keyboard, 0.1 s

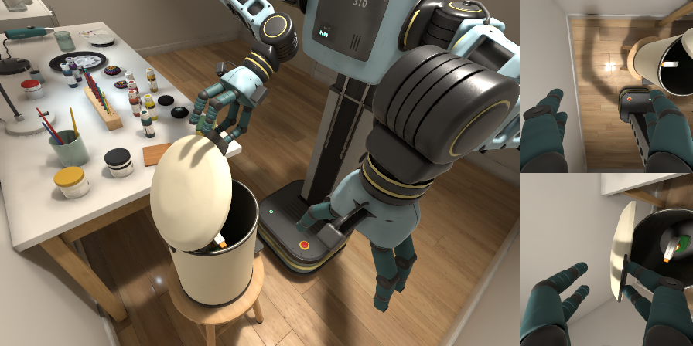R -73 313 429, -56 63 -53, 45 78 44, 50, tips 19 -33 131, 19 34 131, -19 32 131, -19 -33 131. L 139 314 176, 0 100 0, -63 0 78, 112, tips 19 66 131, 19 -66 131, -19 -66 131, -19 66 131. Camera 1360, 5 70 71, 100 -7 0

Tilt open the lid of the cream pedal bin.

R> a16 r9 s13 i1 q1 l1 x3 middle 0 1 1
